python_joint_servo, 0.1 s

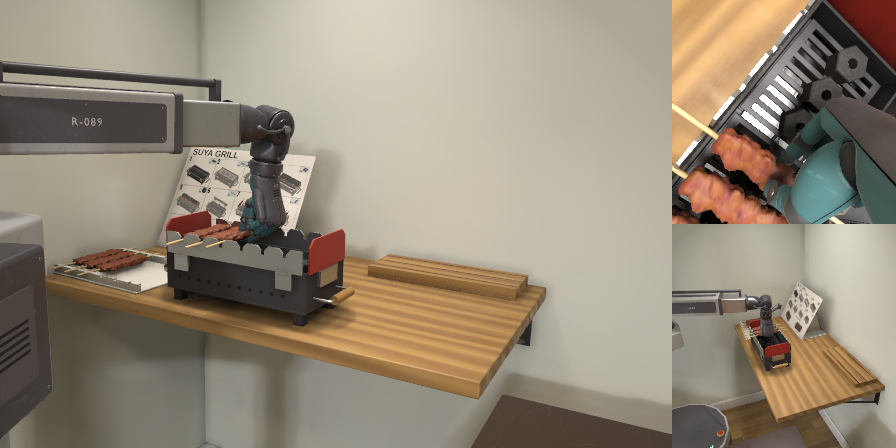R joints 39 88 103 8 -90 74, 540 -316 145, 29 65 -70, -28 -64 -71, 0, tips 16 34 121, 16 59 122, 7 32 71, -8 28 65, -16 31 56. Torso joints 682. Base. Camera -700 -584 427, 98 7 -20, 8 -100 3
arm.servo_j([0.687, 1.536, 0.103, 0.142, -1.574, 1.292])
arm.gripper.move(0.000)
arm.move_thumb(0.016, 0.034, 0.121)
arm.move_index(0.016, 0.059, 0.122)
arm.move_middle(0.007, 0.032, 0.071)
arm.move_ring(-0.008, 0.028, 0.065)
arm.move_little(-0.016, 0.031, 0.056)
torso.move(0.682)
base.move(0.000, 0.000, 0.000)

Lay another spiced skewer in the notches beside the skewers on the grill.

arm.servo_j([0.687, 1.523, 0.102, 0.140, -1.560, 1.291])
arm.move_thumb(0.023, 0.075, 0.094)
arm.move_index(0.025, 0.019, 0.098)
arm.move_ring(-0.008, 0.028, 0.063)
arm.move_little(-0.016, 0.031, 0.057)
